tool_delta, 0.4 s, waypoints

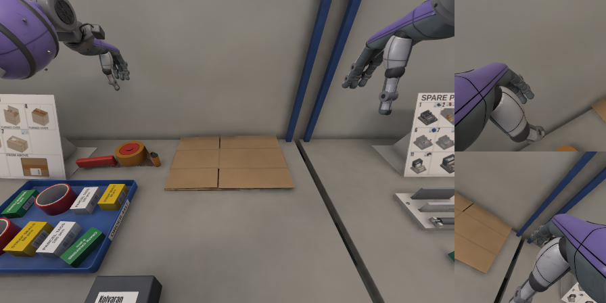R 258 131 325, 0 100 0, 3 0 100, 96, tips 15 -12 123, 21 106 124, 4 106 125, -13 107 122. L -340 193 580, 1 99 14, -1 14 -99, 50, tips 15 -14 124, 21 -80 126, 4 -79 126, -12 -80 122. Base. Head 2 40. Camera 506, 0 64 77, 100 0 0

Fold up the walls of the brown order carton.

L500500500500500500496t554432466i506440475m500437485r496453489 B500500500
